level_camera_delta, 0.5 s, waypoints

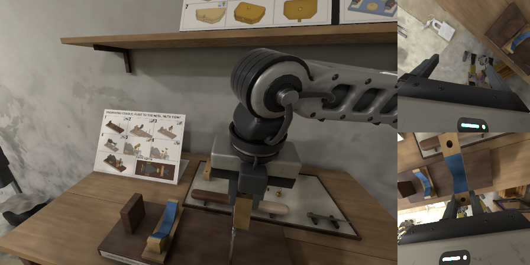R 81 221 218, 5 98 20, 97 0 -23, 28. L -358 159 185, 0 100 0, 98 0 19, 110. Base. Camera 467, 0 39 92, 100 0 0

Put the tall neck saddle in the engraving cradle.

R490511502500500500472 L500500500 B500500500
